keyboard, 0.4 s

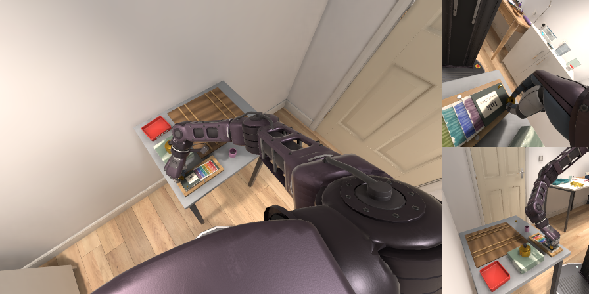R -152 678 249, 0 100 0, -46 0 -89, 5, tips 13 27 104, 13 51 105, 5 38 53, -9 36 47, -18 35 43. Base. Head -22 61. Camera 1508, 0 87 49, 100 0 0

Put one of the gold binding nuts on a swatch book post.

> f3 x5
